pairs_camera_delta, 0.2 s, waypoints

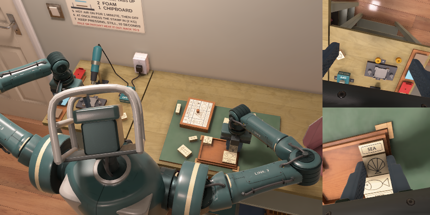R 289 159 1329, 6 64 76, 96 16 -21, 33. L -334 -16 1275, 6 64 77, -96 -17 22, 110. Base. Camera 1183, -6 -64 -77

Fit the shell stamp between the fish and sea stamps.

R: position x=+0 y=+0 z=+0 grip=+5 | L: position x=+0 y=+0 z=+0 | base forward=+0 left=+0 turn_left=+0.0
